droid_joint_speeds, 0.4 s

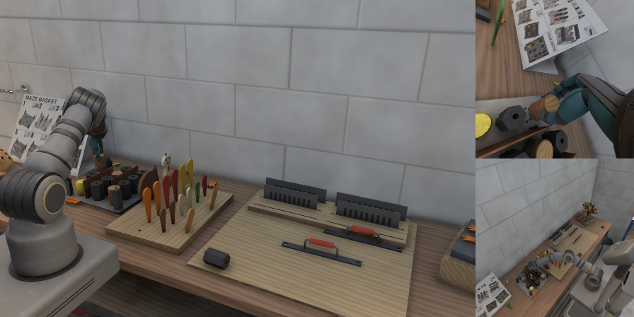R joints -10 56 36 66 -37 30 9, 580 339 126, 0 1 -100, 76 64 1, 34, tips 12 14 104, 18 60 105, 3 61 105. Torso joints 583. Base. Camera -413 -676 657, 84 38 -38, 42 -91 1

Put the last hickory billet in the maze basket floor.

[-0.05, 0.14, -0.11, 0.01, -0.04, -0.17, 0.04, 0.76, 0.000, 0.000, 0.000, 0.000, 0.000, 0.000, 0.000, 0.000, 0.000, 0.000, 0.000, 0.000, 0.000]
